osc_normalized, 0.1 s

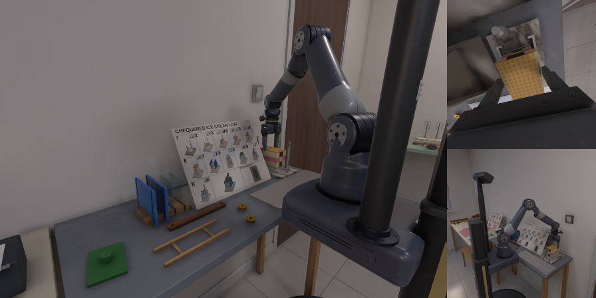R 519 -185 126, -1 0 -100, 10 -99 0, 86. Base. Camera -186 622 385, 78 -57 -25, -59 -81 0

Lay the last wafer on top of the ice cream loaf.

[0.000, 0.000, 0.000, 0.000, 0.000, 0.000, -0.72, 0.000, 0.000, 0.000]
